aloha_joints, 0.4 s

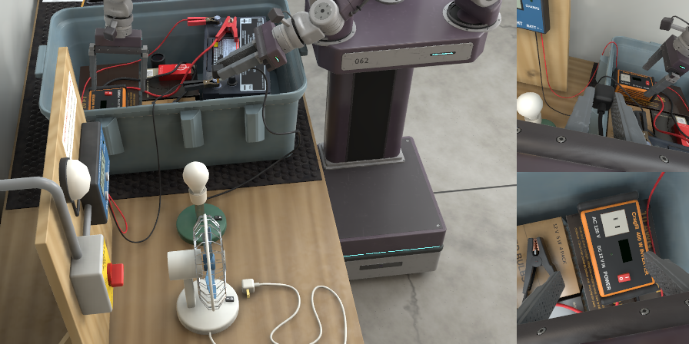R joints 93 58 57 16 58 78, 90 -728 823, 22 -14 -96, 0 -99 15, 110. L joints -66 46 78 103 22 64, 250 -465 973, 1 -89 -45, -100 -1 0, 25. Torso joints 566. Camera 1589 -517 2036, -69 6 -72, 11 99 -2
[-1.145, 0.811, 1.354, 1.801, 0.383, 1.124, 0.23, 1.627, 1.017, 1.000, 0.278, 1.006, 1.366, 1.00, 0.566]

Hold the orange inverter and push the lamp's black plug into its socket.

[-1.144, 0.810, 1.356, 1.802, 0.384, 1.122, 0.00, 1.622, 1.134, 0.785, 0.268, 1.073, 1.392, 1.00, 0.566]
